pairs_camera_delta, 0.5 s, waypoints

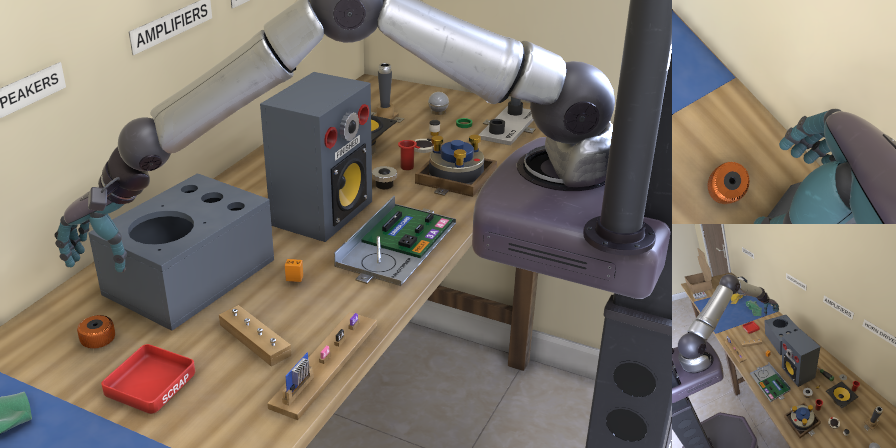R -378 58 1383, 4 86 51, -96 -11 26, 70, tips 15 5 124, 21 89 126, 4 90 125, -12 90 122, -28 92 108. Base. Camera 1691, -3 -86 -51

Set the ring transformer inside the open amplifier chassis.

position x=-27 y=+52 z=+9 rotation rx=-0.1 ry=-0.7 rz=-0.5 grip=+1 thumb thumb_x=+0 thumb_y=+0 thumb_z=+0 index index_x=+0 index_y=+0 index_z=+0 middle middle_x=+0 middle_y=-1 middle_z=+0 ring ring_x=+0 ring_y=+0 ring_z=+0
